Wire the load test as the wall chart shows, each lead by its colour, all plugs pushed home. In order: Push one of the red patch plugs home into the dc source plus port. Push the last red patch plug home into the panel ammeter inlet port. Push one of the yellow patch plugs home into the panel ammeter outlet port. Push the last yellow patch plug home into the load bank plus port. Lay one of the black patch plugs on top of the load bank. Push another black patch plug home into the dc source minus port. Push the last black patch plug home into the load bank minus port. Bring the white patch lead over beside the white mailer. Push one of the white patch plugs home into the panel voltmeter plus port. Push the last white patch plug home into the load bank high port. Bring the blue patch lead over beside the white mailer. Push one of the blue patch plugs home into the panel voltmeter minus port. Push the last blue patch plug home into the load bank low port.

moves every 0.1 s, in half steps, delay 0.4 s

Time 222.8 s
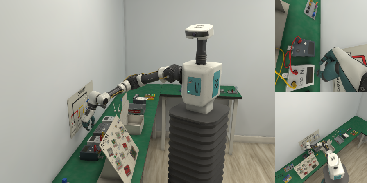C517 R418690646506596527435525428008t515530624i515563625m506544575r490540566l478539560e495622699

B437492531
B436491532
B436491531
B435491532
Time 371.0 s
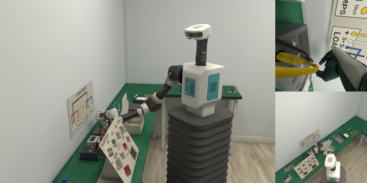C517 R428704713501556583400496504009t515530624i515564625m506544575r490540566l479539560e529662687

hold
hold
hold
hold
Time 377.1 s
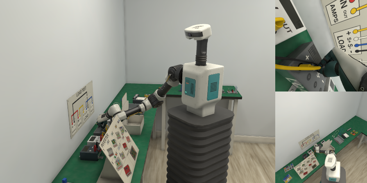C517 R431713701497587549400495503000t514539626i516554626m506544575r490540566l479539560e533658697

Rm500500497r500500497l501501497
Rm500500497r500500497l501501497
Rm500500497r500500497
Rm500500497r500500497l500500498
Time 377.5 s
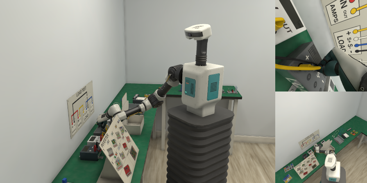C517 R431713701497587549400495503000t514540626i516553626m506544574r490540566l478539559e533658697

Rm500500497r500500497l500500498
Rm500500497l500500498
Rm500500497r500501497l500501498
Rm500500497l500501498
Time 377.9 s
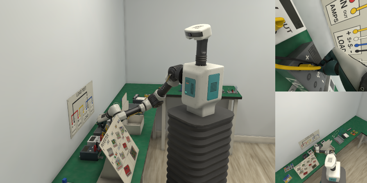C517 R431713701497587549400495503000t514541626i516554626m506544570r490540561l479540555e533658697

R501496498t502518494i503482493m500500497
R501490498t503519493i504480492m500501498r500501499l500501499
R501484498t503519493
R500478497t502514495i503483494m500501499r500501499
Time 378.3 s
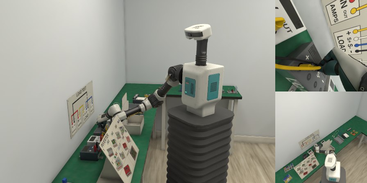C517 R431713701498587549400495503000t514541626i516554626m506544566r490541558l478541552e533658697

R501480498t502511497i502487496r499501499
Rm500500501r499501500l501499501
hold
Rr500500501
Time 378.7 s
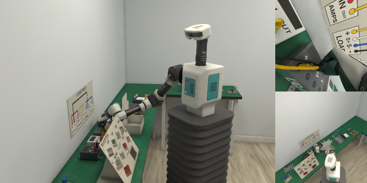C517 R431712701497587549400495503000t514542626i516555626m506545563r490542557l478542551e534658698

R500496497m500500501l500500501
hold
hold
R501472498
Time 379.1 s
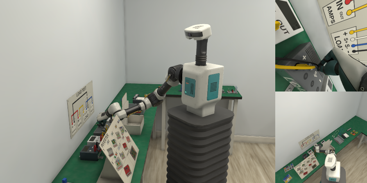C517 R431710701497587549400495503000t514541626i516554626m506545564r490542557l479541552e533656699

R503448500
R504432511504502498500
R509430522506506495500
R509424517508508493500
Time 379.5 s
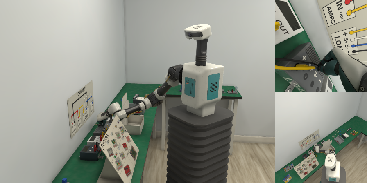C517 R431710701498587549400495503000t514541626i516554626m506545565r490542558l478541553e533657699

R512424504508506493500
R514422485508504493500t502512496
R518426473506504495500t502511497
R523432460505502496500t502512496
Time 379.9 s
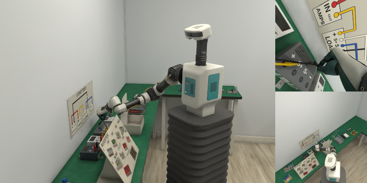C517 R432697704500586551400497505000t514541626i516554626m506545565r490542558l478541553e532649707

R527438452504500498500t502511497
R528450451504498498500t502512496
R527462455501496498500t502514496i503485495l500500499
R519480472t502515495i503484494m500500499r500501499
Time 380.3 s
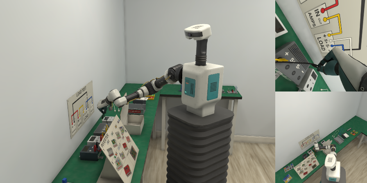C517 R434684702504584555400500508000t514541626i516554626m506545565r490542558l478541553e528639713

Rt502511497i502488496
hold
Rm500500501r500500501l501500501
Rr500499501
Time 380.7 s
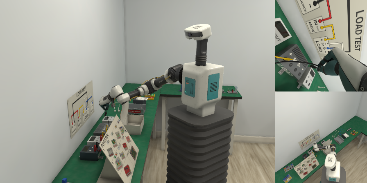C517 R440673692504582557400501506000t514541626i517554626m506545565r490542558l478541552e526637713

hold
R501496496
R499498494
hold
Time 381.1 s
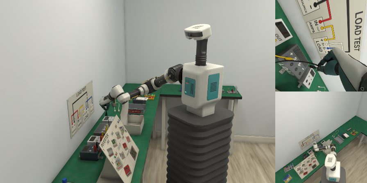C517 R441673692504582556400501506000t514542626i517555627m506545564r490543557l478541552e526636713

hold
hold
R513492483503498500500
R528490466503496500500
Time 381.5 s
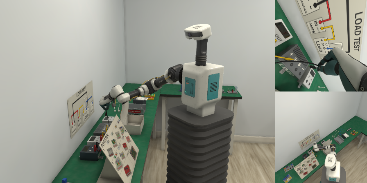C517 R441673692504583556400501506000t514542626i517555627m506545565r490542558l479541553e526637713

R541492456504492501500
R550496455506490502500
R556504457506490502500
R559508462504490501500
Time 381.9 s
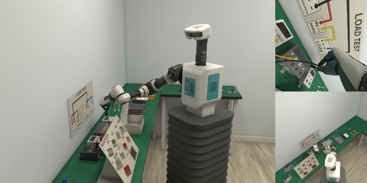C517 R442672690504582557400501505000t514542626i517555627m506545565r490542558l479541553e527639712

R561514466506488499500t502511496i502486495
R562516472507488500500t501511497
R564520473504488501500i501487496
R563520478504488501500
